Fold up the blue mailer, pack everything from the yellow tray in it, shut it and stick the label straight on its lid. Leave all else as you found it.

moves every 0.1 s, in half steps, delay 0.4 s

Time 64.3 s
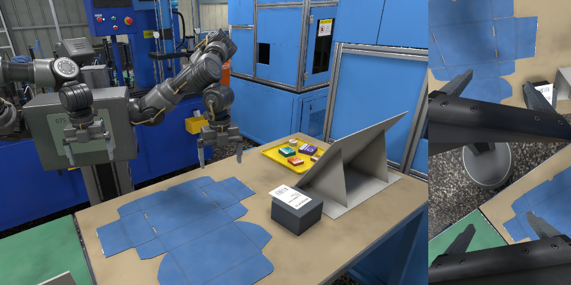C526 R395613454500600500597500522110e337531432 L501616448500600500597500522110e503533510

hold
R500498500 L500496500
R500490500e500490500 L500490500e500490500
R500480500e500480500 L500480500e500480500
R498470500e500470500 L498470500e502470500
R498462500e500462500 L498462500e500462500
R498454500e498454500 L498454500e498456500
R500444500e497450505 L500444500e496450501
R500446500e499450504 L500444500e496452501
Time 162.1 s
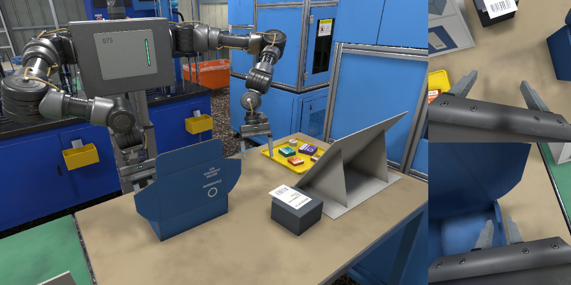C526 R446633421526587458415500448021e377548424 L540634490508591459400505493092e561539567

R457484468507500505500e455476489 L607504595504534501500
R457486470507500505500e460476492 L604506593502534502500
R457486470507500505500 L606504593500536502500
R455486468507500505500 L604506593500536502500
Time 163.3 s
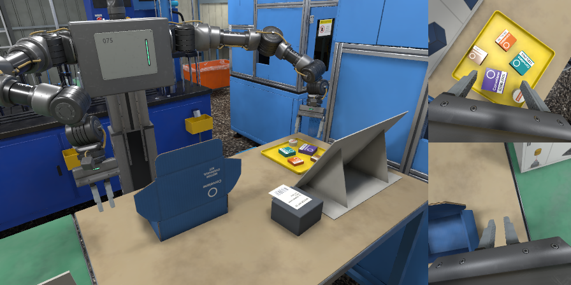C526 R422623404518594471415500448019e352537419 L600637543479592468418501558092e560539582

R498500500
hold
hold
R496498501 L498500498
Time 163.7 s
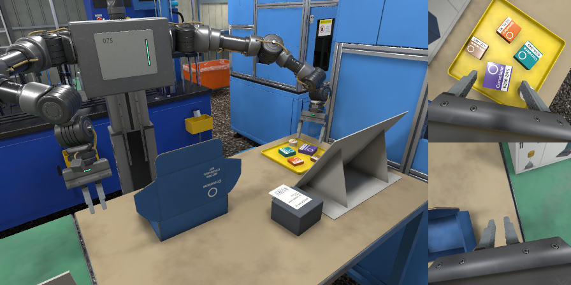C526 R418622401517595473415501448019e349536419 L603644546477592469421501561092e560546578

hold
hold
R500500500500500502500
hold
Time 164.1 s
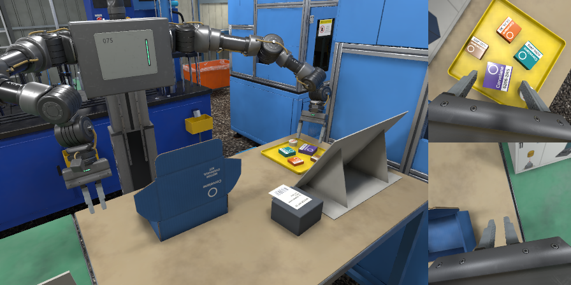C526 R418622401517595473415501448019e349536419 L603645546478592469421501561092e560545578

hold
L502520498502500500500
L502538498504500499500
L501550496
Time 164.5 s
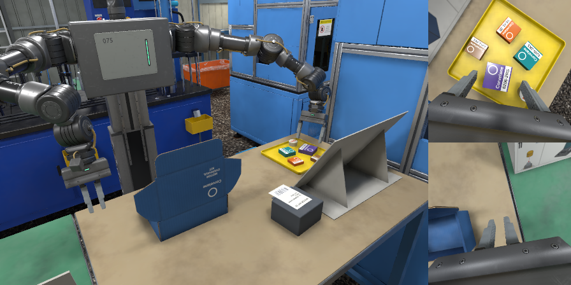C526 R417621401517595473415500448019e349535419 L603645546478592469421501561092e560545578

L502546498
L500538500500502500500
L498526502500500500463
L498512500500500500500
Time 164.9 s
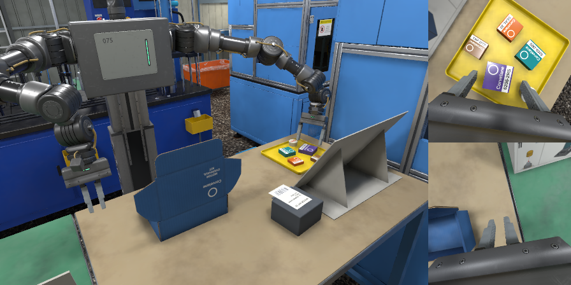C526 R417621401516595473415500448019e349535419 L603648546478593470421501561092e559549575

hold
hold
hold
hold
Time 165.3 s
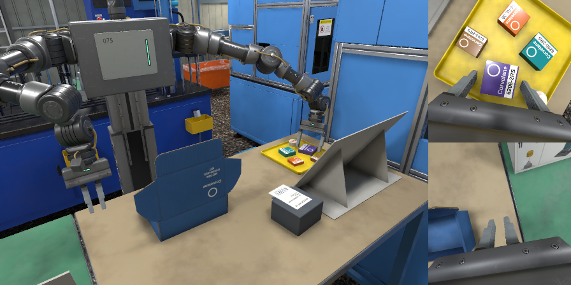C526 R418621401516595473415500448019e349535419 L603656545477593471421500561090e557557571

L500492500
L502454500
L502412500
L493390495500498500500
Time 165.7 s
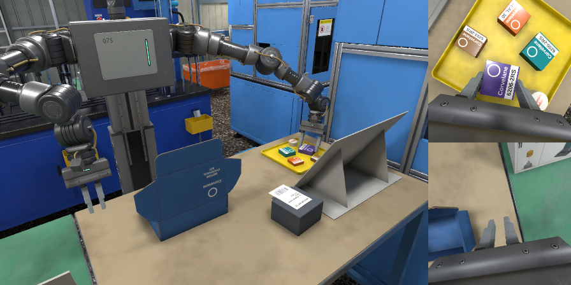C526 R418621401516595473415500448019e349535419 L603656545477593471421500561066e557557571

L479398488500496500500
L457420468502492502500
L435448450502486502500
L413474430502480500500
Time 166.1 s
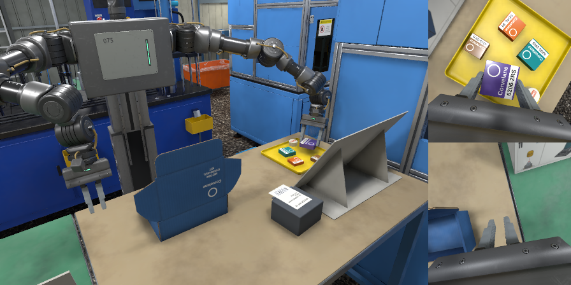C526 R418622401516595473415500448019e349535419 L604646545478593471421500561066e559549574

L398490418504476499500
L390496410504474499500
L388498408502474500500
L388498410500474500500
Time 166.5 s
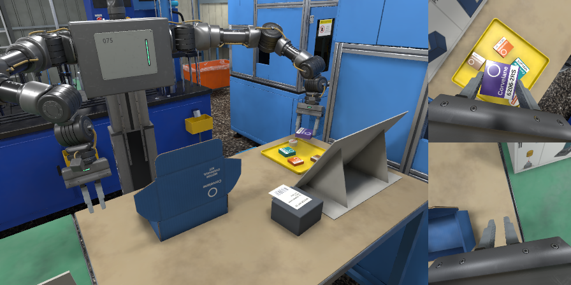C526 R418621401516595473415500448019e349535419 L594632538480594471416500555066e560534586

L391500412500474500500e508502458
L391500412502472500500e509502433
L390500410502472500500e508500417
L388500410500472500500
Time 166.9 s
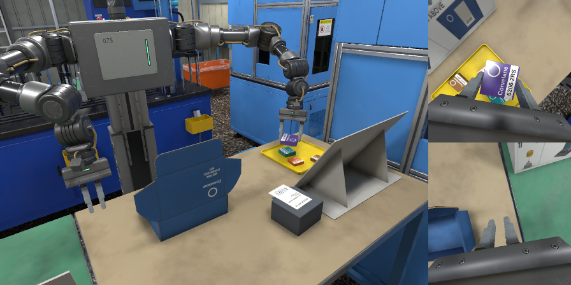C526 R418621401516595473415500448019e349535419 L572632520487595470408500539066e560534590

L389500412500474500500
L391500412500474500500
L391500412500474500500
L391500412500472500500e468512358
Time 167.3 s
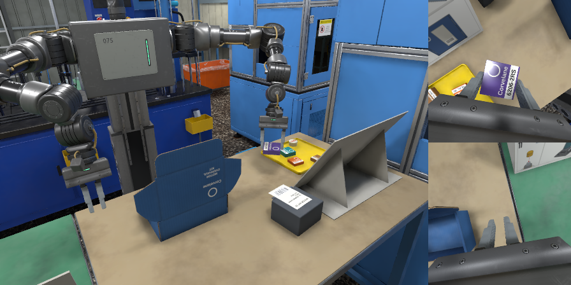C526 R418621401516595473415500448019e349535419 L550633502494595469402500520066e561534578

L389498412498472498500e452510351
L388500410498472498500e437508345
L389500412498474498500
L388498410498472498500
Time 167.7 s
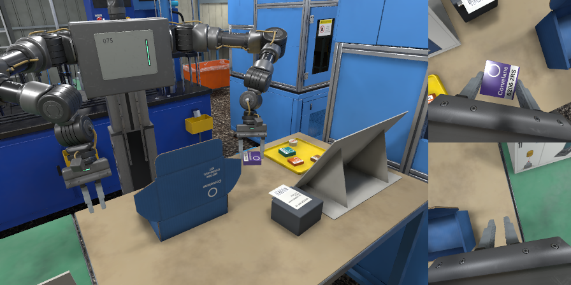C526 R418621401516595473415500448019e349535419 L531633487499595469400500504066e559537555

L389498412498472498500
L388500410498472500500
L391500412496474499500
L391500412496474499500e370510401
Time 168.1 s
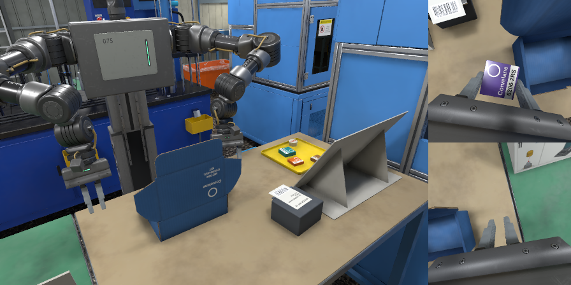C526 R418622401516595473415500448019e349536419 L506633466507595468401501483066e548539525

L391500414494474499500e362508413
L396504417494474499500
L406508429494478499500
L442508456498486498500
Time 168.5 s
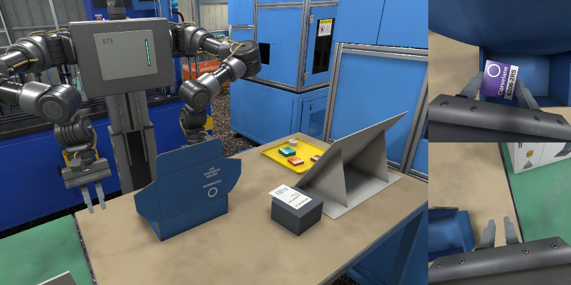C526 R418622401516595473415500448019e349535419 L484634448513594468407501464066e526542500

L480502484
hold
hold
hold
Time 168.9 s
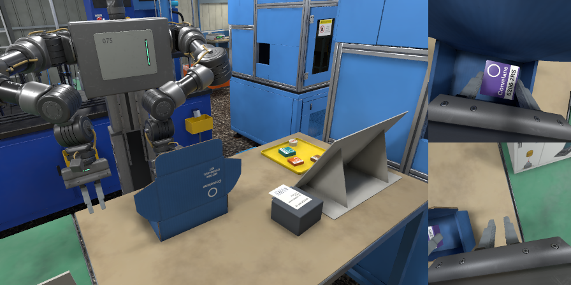C526 R417622401516595473415500448019e349535419 L463635433519593468414500449066e499545485

hold
L500498500
hold
hold
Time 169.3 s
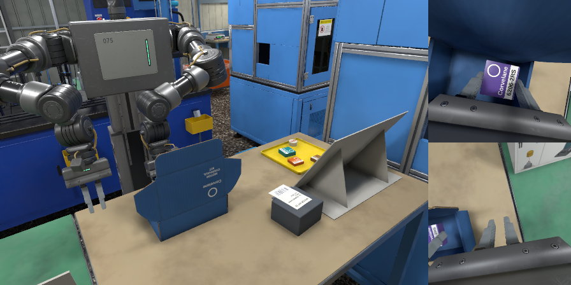C526 R418621401516595473415500448019e349535419 L463635432520593468414501448066e495546484

hold
L500498502
hold
L500516500
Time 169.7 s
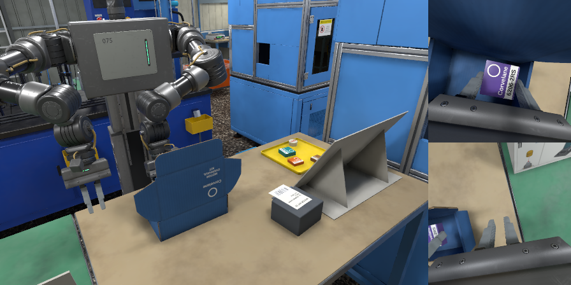C526 R417622401516595473415500448019e349535419 L463635432520593469414501448066e495546484

L504550497
L505578497498498500500
L507590495
L503578495
